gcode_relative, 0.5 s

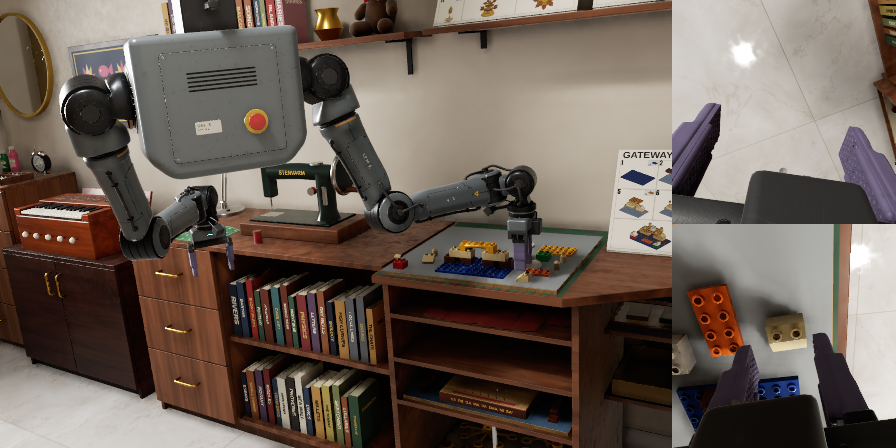R -41 -707 820, 0 0 -100, -64 77 0, 44. L 463 -11 809, 0 0 -100, 0 -100 0, 94. Base. Camera -1371 257 1367, 91 -33 -25, -36 -93 -9

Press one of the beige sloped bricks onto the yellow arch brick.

T1 G91 G1 X-3.0 Y1.7 Z-17.8 A0.1 B-0.1 C-0.4 S44.4
